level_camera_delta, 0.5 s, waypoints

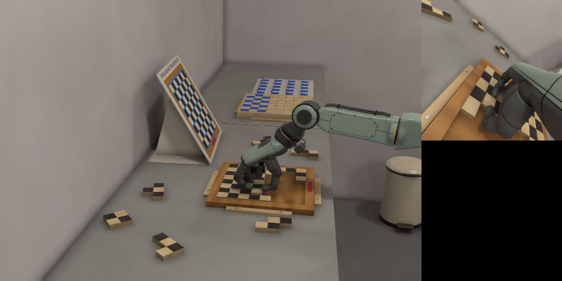R 130 636 1336, -1 100 4, -98 -1 19, 12, tips 23 34 129, 24 77 131, 8 54 76, -13 51 67. Base. Camera 660, 0 34 94, 100 0 0

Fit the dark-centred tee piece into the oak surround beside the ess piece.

R496503501499501501488t502515493i502486493m500500500r500500500 B500500500
